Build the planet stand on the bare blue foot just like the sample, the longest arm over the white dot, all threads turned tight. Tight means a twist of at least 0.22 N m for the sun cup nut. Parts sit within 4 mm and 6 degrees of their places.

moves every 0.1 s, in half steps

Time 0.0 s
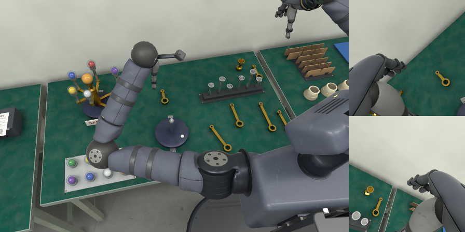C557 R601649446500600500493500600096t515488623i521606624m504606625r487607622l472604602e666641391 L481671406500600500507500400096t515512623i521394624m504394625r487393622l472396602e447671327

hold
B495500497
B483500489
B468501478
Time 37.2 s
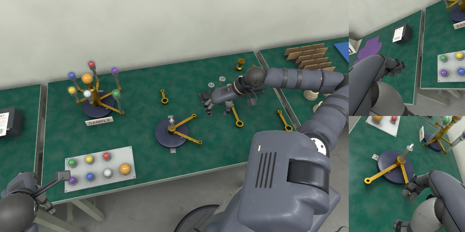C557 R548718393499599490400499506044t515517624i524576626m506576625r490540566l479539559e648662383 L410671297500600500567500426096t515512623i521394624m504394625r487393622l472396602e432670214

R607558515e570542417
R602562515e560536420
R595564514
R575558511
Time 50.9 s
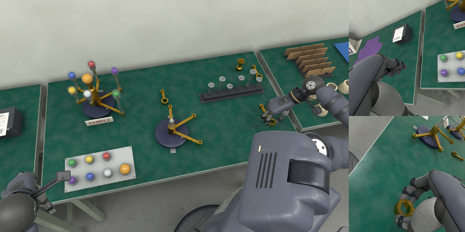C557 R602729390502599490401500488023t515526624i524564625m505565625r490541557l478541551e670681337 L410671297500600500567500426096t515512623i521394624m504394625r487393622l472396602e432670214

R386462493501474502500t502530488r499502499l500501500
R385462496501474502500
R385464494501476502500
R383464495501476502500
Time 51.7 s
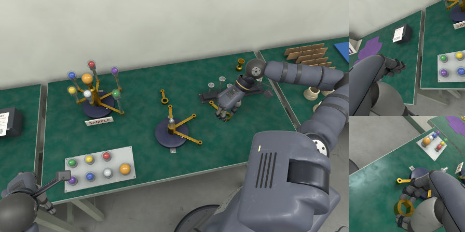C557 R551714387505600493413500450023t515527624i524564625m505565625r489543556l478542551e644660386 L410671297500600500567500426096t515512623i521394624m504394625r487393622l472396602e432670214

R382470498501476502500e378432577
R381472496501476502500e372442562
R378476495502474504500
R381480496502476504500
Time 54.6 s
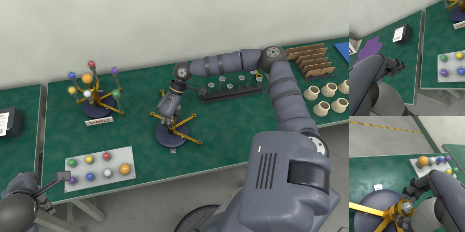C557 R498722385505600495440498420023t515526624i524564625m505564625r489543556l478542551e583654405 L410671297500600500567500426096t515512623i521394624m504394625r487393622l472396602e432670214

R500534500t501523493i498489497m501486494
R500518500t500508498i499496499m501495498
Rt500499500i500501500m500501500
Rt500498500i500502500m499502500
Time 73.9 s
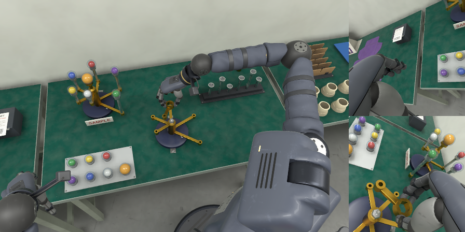C557 R496702392500599490400500503023t515527624i524565625m506565624r490543556l478542551e600647404 L410671297500600500567500425096t515512623i521394624m504394625r487393622l472396602e432670214

R507520458499434498500
R505538466499446498500t503525491i498485495m500489495
R503552476498462501500t502519494i498488496m500492496e482528505
R503552487498480501500
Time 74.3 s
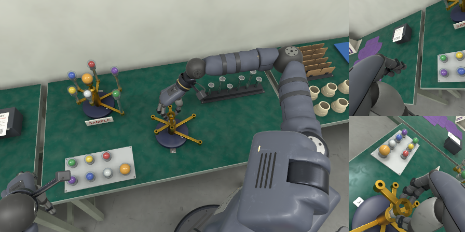C557 R497709386504599490405500470024t515526624i524565625m506565624r490543556l478542551e596653405 L410671297500600500567500426096t515512623i521394624m504394625r487393622l472396602e432670214

R503542496
R500524500
R501508502
hold
hold
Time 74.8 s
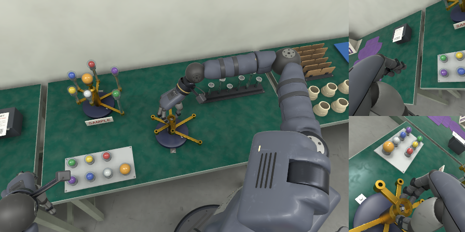C557 R497715385504599489406500467024t515526624i524565625m506565624r490543556l478542551e596656406 L410671297500600500567500426096t515512623i521394624m504394625r487393622l472396602e432670214

hold
R502500499503502501500
R503502501504504503500
R501506502502504504500
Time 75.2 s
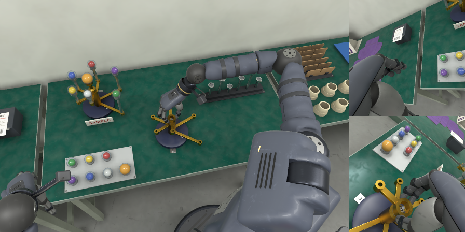C557 R497715386503600491405500469024t515526624i524565625m506565624r490543556l478542551e597656406 L410671297500600500567500425096t515512623i521394624m504394625r487393622l472396602e432670214

R501510502502502504500
R502514499
R500514500
R500508500
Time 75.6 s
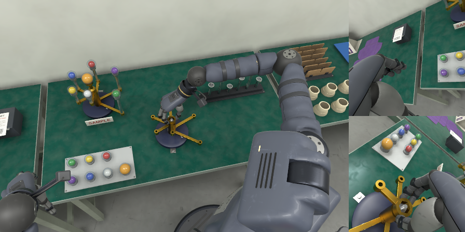C557 R497718386501600492405498469024t515526624i524565625m506565624r490543556l478542551e597657406 L410671297500600500567500425096t515512623i521394624m504394625r487393622l472396602e432670214

hold
hold
R500506500
R500510500t501515497i498491498m500493498
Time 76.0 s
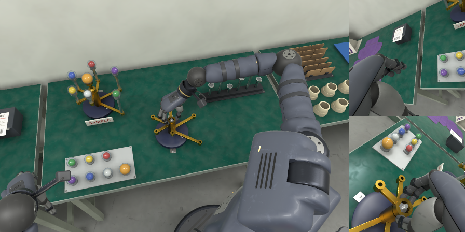C557 R497719386501600492405499469024t515526624i524565625m506565624r490543556l478542551e597658406 L410671297500600500567500425096t515512623i521394624m504394625r487393622l472396602e432670214

Rt500505499i499497499m500498499
Rt500499500i500501500m500501500
R500500500t500498500i500502500m500502500
Rt500497500i500503500m500503500
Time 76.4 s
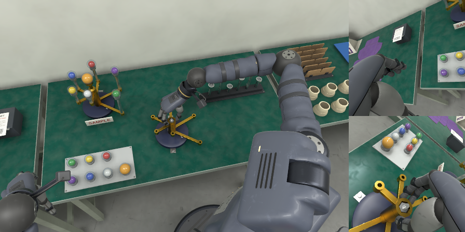C557 R497720386501600492405498469028t515524624i524568625m506567624r490543556l478542551e597658406 L410671297500600500567500426096t515512623i521394624m504394625r487393622l472396602e432670214

Rt500496500i500504500m500504500
Rt500494500i500508500m500507501r500500503l500498504
Rm500507501r500499504l500499503
Rr500498507l501498506
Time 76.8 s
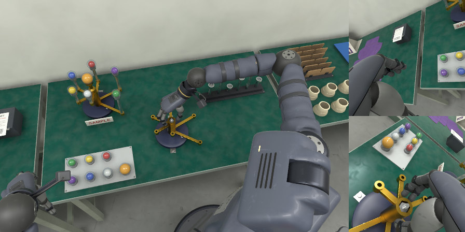C557 R497720386501600492405498469040t514519624i524575625m506574625r490542558l478540554e597658406 L410671297500600500567500426096t515512623i521394624m504394625r487393622l472396602e432670214

Rm501502500r500499504l501499504
Rm501501500r500501503l500500503
Rr500500502l500500502
Rr500500502
hold
Rr500499501l501500501
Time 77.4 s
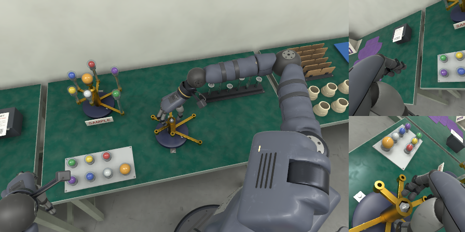C557 R497720386501600492405498469043t514518624i524576625m507576625r490541565l478539559e597658406 L410671297500600500567500426096t515512623i521394624m504394625r487393622l472396602e432670214

R501494502r500499501
R504472503
R508448507r500500501
R525436526e527476495
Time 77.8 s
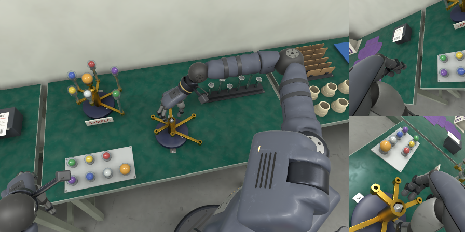C557 R499712387501600492405498469043t514518624i524576625m507576625r490540566l479539560e599656405 L410671297500600500567500425096t515512623i521394624m504394625r487393622l472396602e432670214

R544436547e546480492
R562452567e560494489
R575470580500502500500e567504486
R581484587502506499500e568510483
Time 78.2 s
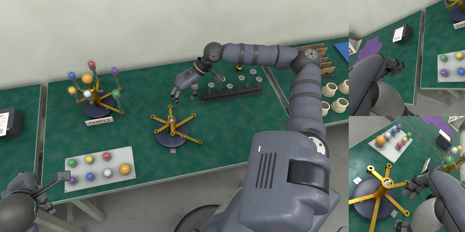C557 R513702403500600492404498471043t514518624i524576625m507576625r490541566l479539560e611654403 L410671297500600500567500425096t515512623i521394624m504394625r487393622l472396602e432670214

R582496588502512499500e562508481
R579504587502522499500
R581508587502528499500
R581512587504530498500
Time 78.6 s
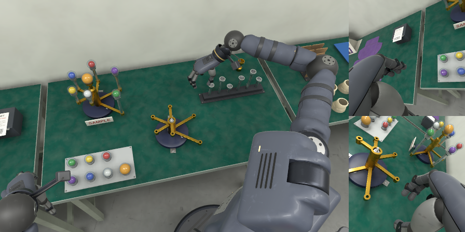C557 R529703420499600493401498485043t514518624i524576625m507576625r490541566l479539560e625657398 L410671297500600500567500425096t515512623i521394624m504394625r487393622l472396602e432670214

R581514587504532498500
R581516587502532499500
R581518587504532498500
R578520586504532498500e525502483
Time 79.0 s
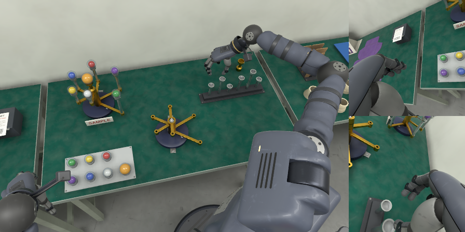C557 R547707439499600495400499510043t514518624i524576625m507576625r490541566l479539560e634659394 L410671297500600500567500425096t515512623i521394624m504394625r487393622l472396602e432670214

R578522586504532498500e519500488
R578524586504532498500e512504492
R580528585504532498500e507506496
R578526586504532498500e498504501
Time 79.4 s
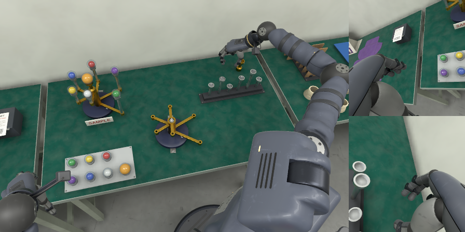C557 R567713461499600498407500537043t514518624i524576625m507576625r490541566l479539560e637660392 L410671297500600500567500426096t515512623i521394624m504394625r487393622l472396602e432670214

R577528584504530498500
R574534581504526498500
R569536577504522498500
R554534560504514498500
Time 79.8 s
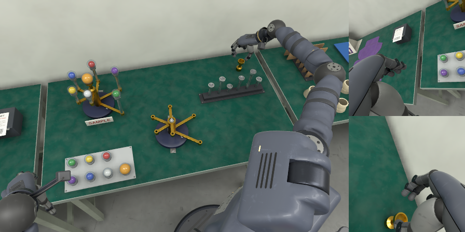C557 R583720479500600499416500554043t514518624i524576625m507576625r490541566l479539560e633662394 L410671297500600500567500426096t515512623i521394624m504394625r487393622l472396602e432670214

R534528539502506499500
R515516517
hold
hold
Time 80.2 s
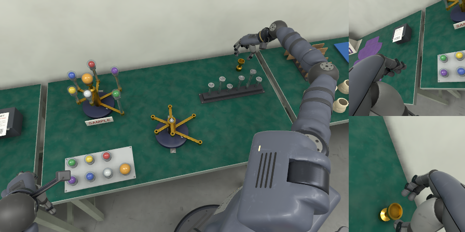C557 R586723482500600500416500555043t514518624i524576625m507576625r490541566l479539560e629664396 L410671297500600500567500426096t515512623i521394624m504394625r487393622l472396602e432670214

R500498500
hold
hold
R498520501
R498538501500502500500t501504500i500496500m500496500
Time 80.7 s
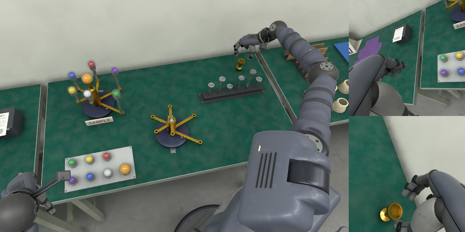C557 R586725482500600500416500555043t514518624i524576625m507576625r490541566l479539560e628664397 L410671297500600500567500425096t515512623i521394624m504394625r487393622l472396602e432670214

R498540501t501505500i500495500m500495500
R500534500i500495500m500495500
R500520500t500504500i500495500m500495500
Ri500495500m500495500
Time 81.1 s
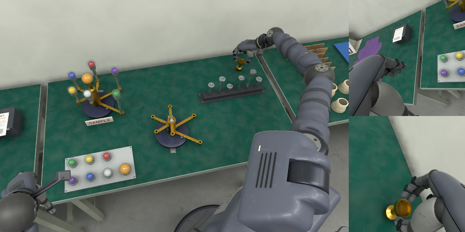C557 R586732482500600500417500555033t515522624i524570625m507570625r490541566l479539560e627667397 L410671297500600500567500425096t515512623i521394624m504394625r487393622l472396602e432670214

Rt500503500i500495500m500495500
Rt500499500i500499500m500495500
Rt500501500i500499500m500499500
Rt500509499i499496499m500498499r500500499l500500499
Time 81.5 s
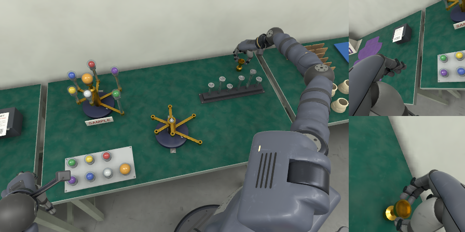C557 R586732482500600500417500555030t515522624i524567626m507566626r490541566l479539560e627667397 L410671297500600500567500426096t515512623i521394624m504394625r487393622l472396602e432670214

Rt501516497i499493498m499495498r500500497l500500497
Rt501513497i499494498m499495498
R499496498t501513497i499493498m500494498r500500497l501500497
R496476497t501513497r500500497l501501497
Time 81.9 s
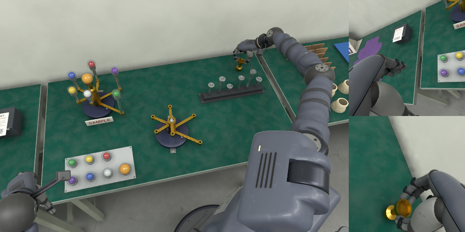C557 R586732482500600500417500555027t515525624i524567625m506566625r490540563l479539557e627667397 L410671297500600500567500426096t515512623i521394624m504394625r487393622l472396602e432670214

R490456494500498500500i499492498m500494497e510478497
R463444481500488500500m500493497r500500497l500500498e507474496
R436438463500476500500t501515496l500500498e505480497
R419444452500460500500t501517495i499491497m500493497r500501497l500500498e490484503
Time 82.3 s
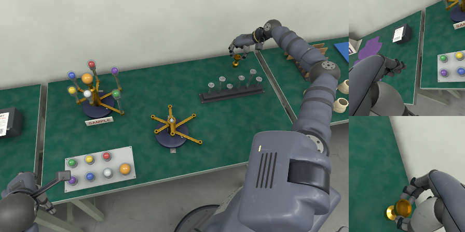C557 R576719477500600500410500544026t515525624i524566625m507566625r490540559l479540553e629662396 L410671297500600500567500426096t515512623i521394624m504394625r487393622l472396602e432670214

R410454443500446500500t502519495m499492497l500501498e475484513
R407460438500436500500r500501498
R409464432500434500500i498491498r500501498l500501499
R411466429500434500500m500492497l500501499
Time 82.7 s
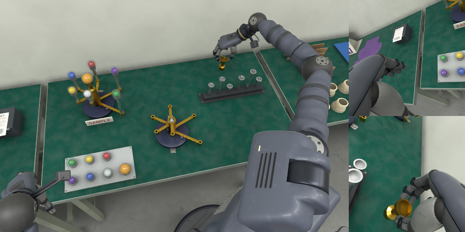C557 R556710462500600501400500497026t515525624i524566625m506566625r490542556l478541551e623660399 L410671297500600500567500426096t515512623i521394624m504394625r487393622l472396602e432670214

R414468425497434499500
R415470422497434499500t501518495i498490497r499501499e442490519
R416472420498434501500e439488518
R419474418500434500500e439486513
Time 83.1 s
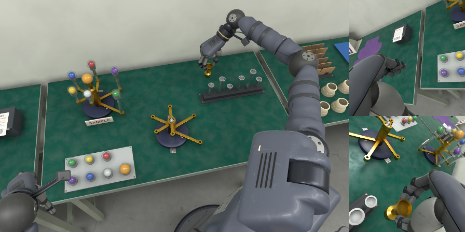C557 R537704445500600500415500448026t515525624i524566625m506566625r490543556l478542551e611657403 L410671297500600500567500426096t515512623i521394624m504394625r487393622l472396602e432670214

R422476414500434500500e436486511
R425476412498434501500e430486509
R426476410498434501500
R429478406500434500500
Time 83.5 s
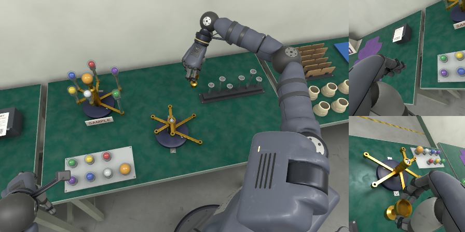C557 R522699428500600500446500416026t515525624i524566625m506566625r490543556l478542551e596655405 L410671297500600500567500426096t515512623i521394624m504394625r487393622l472396602e432671215

R433480404499434498500
R436482402499434498500e420490494
R440484401498436501500e417484491
R443486399498442501500e427488486
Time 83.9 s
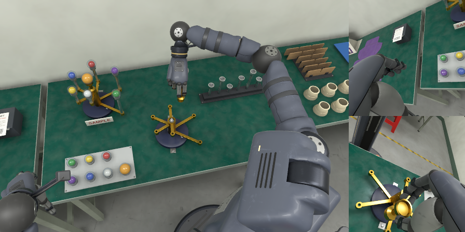C557 R506695403500600500500500400026t515525624i524566625m506566625r490543556l478542551e578652404 L410671297500600500567500426096t515512623i521394624m504394625r487393622l472396602e432670214

R448490399500452500500e431492484
R458496414500470500500e452496486
R470506434500486500500e469504491
R488518463t500518495e487508497
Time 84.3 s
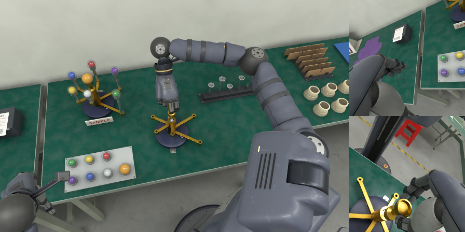C557 R497695386500600501520501402026t515525624i524566625m506566625r490543556l478542551e566651402 L410671297500600500567500426096t515512623i521394624m504394625r487393622l472396602e432670214

R498526488e498510501
R500518500
hold
hold
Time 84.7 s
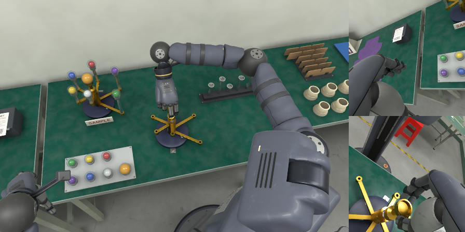C557 R497698385500600501520500402026t514525624i523566625m506566625r490543556l478542551e566653402 L410671297500600500567500426096t515512623i521394624m504394625r487393622l472396602e432670214

hold
hold
hold
R503502501
R505504502
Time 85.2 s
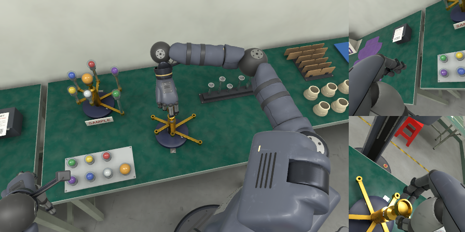C557 R498699385500600500520500402026t514525624i523566625m506566625r490543556l478542551e566653402 L410671297500600500567500425096t515512623i521394624m504394625r487393622l472396602e432670214

R504504500
R502506499
R502508499
R500510500
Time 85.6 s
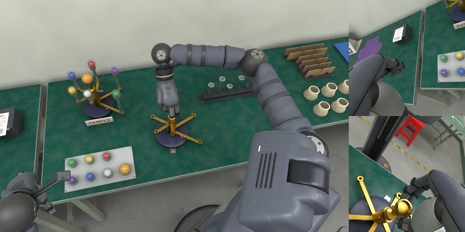C557 R498700385500600500520500402026t514525624i523566625m506566625r490543556l478542551e567654402 L410671297500600500567500426096t515512623i521394624m504394625r487393622l472396602e432670214

R500506500
hold
hold
R498504501
R496508502500502500500
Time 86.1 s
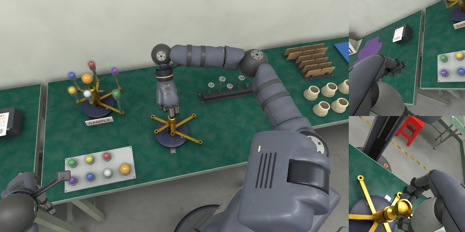C557 R498701385500600500520500402026t514525624i523566625m506566625r490543556l478542551e566654402 L410671297500600500567500426096t515512623i521394624m504394625r487393622l472396602e432670214

R496508502500518500500
R498502501500538500500
R501500502500560500500e554494513
R501502502500574500500
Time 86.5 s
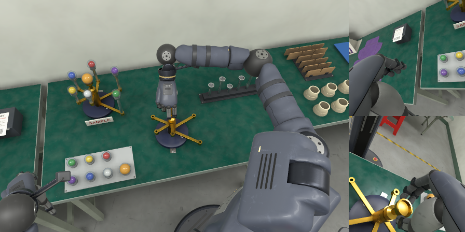C557 R498702385501600500493500400026t514526624i524567625m506566625r490543556l478542551e573655404 L410671297500600500567500426096t515512623i521394624m504394625r487393622l472396602e432670214

R499502503501580502500
R499500503501582502500e578486507
R499500503500582500500
R499502503500582500500
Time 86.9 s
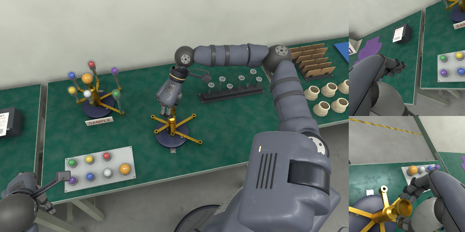C557 R498702385501600500437501422026t514526624i524567625m506566625r490543556l478542551e588652405 L410671297500600500567500425096t515512623i521394624m504394625r487393622l472396602e432670214

R499502503501582502500
R501500502501578502500e546464492
R501500502498564501500
R499502503498548501500t502513497i499492498m500493498
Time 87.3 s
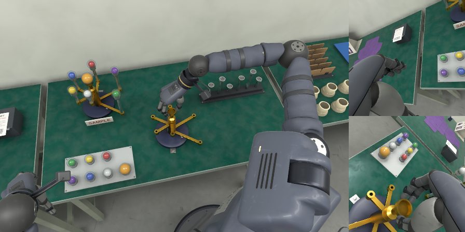C557 R498702385500600500407500464026t514526624i524567625m506566625r490543556l478542551e598646404 L410671297500600500567500426096t515512623i521394624m504394625r487393622l472396602e432670214

R499500503500528500500t501505499i500498499m500498499
R501500502t500499500i500501500m500501500
Rt500498500i500502500m500502500
Rt500497500i499503500m500503500
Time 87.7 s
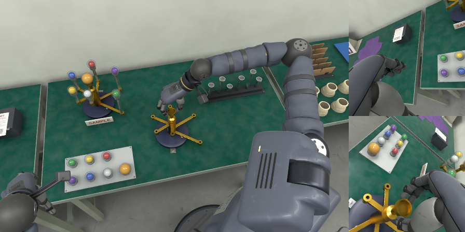C557 R498702385500600500402500480030t514523624i524568625m506568625r490543556l478542551e599644404 L410671297500600500567500426096t515512623i521394624m504394625r487393622l472396602e432670214

Rt500496500i500504500m500504500
Rt500494500i500507500m500507500r500499504l500498504
Rr500499503l500499503
Rm500504500r500498506l501498506
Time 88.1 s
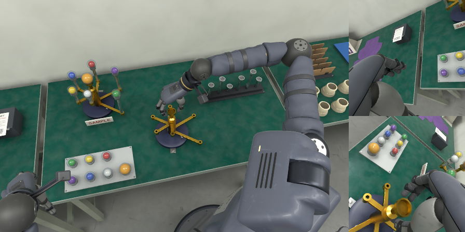C557 R498702386500600500402500480042t514518624i524575625m506575625r490542559l478540554e599644404 L410671297500600500567500426096t515512623i521394624m504394625r487393622l472396602e432670214

Rt501499500r500499504l501499504
Rl500500503
Rr500500502l500500502
Rr500500502
Rr500500502
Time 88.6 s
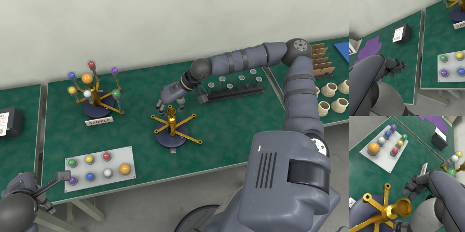C557 R498702385500600500402500480044t515517624i524576625m506576625r490541564l478539559e599644404 L410671297500600500567500425096t515512623i521394624m504394625r487393622l472396602e432670214

Rr500500502l501500501
R497500499
R485502497e481488498
R473502491r500500501e470488500
R477500482
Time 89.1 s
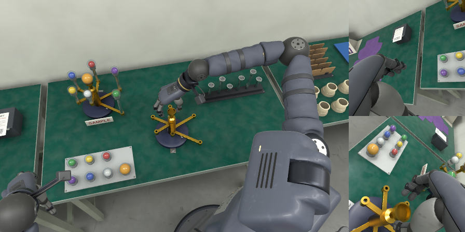C557 R495703385500600500402500480048t515513624i524576625m506576625r490540566l479539559e595643403 L410671297500600500567500425096t515512623i521394624m504394625r487393622l472396602e432670214

R485500476
R483500475t502509500
R474500480t503513500
R465500493501500502500t501515500
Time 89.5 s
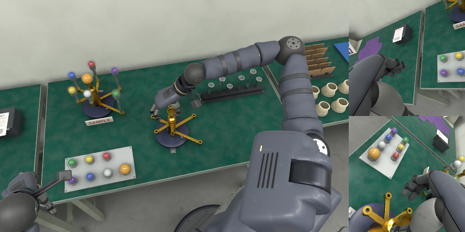C557 R492703380501600500402501480054t518508625i524576625m506576625r490540566l479539559e591642403 L411671297500600500567500425096t515512623i521394624m504394625r487393622l472396602e432670214

R462500509t498517499
R473502525t494513499
R490502537t491508499
R509502534t494501499
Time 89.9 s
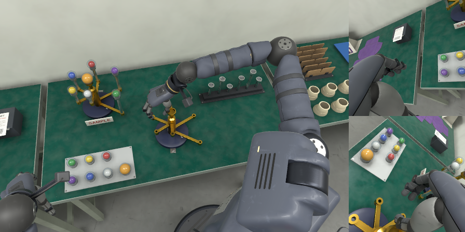C557 R486703383500600500402500480036t517526624i524576625m506576625r490540566l479539559e587643404 L410672297500600500567500426096t515512623i521394624m504394625r487393622l472396602e432670214

R522500525t497497500
R531500511t499493501
R530500498t501490501e529496499
R528502485t504487502e523490497
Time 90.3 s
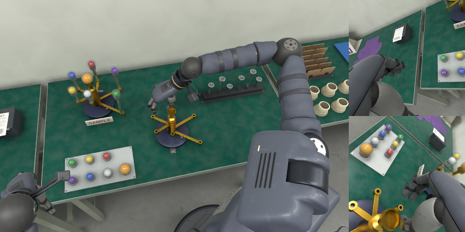C557 R490702388500600501402500480035t509526623i524576625m506576625r490540566l479539559e592644404 L410672297500600500567500426096t515512623i521394624m504394625r487393622l472396602e432670214

R523502475t507488502
R510500468t510491502
R498500465t512497501
R483500468t511503500
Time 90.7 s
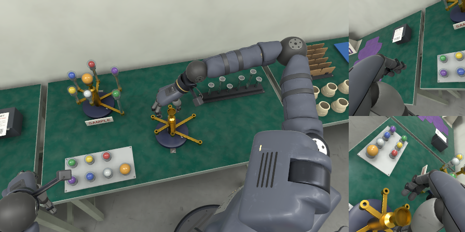C557 R494703383500600500402500480054t513507625i524576625m506576625r490540566l479539559e594642403 L411671297500600500567500425096t515512623i521394624m504394625r487393622l472396602e432670214

R473500478t508508500
R468500494t503510500
R469500509t499510500
R476500524t495508500
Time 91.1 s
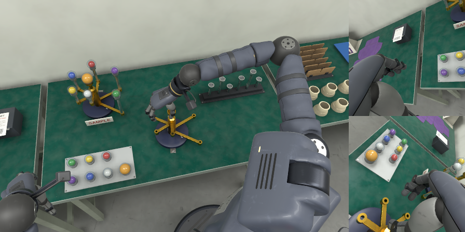C557 R488703380500600500402500480048t524514625i524576625m506576625r490540566l479539559e588642403 L410671297500600500567500426096t515512623i521394624m504394625r487393622l472396602e432670214

R489500535t495505500
R505500536t492501500
R522502529t490497500
R533504517t488492500
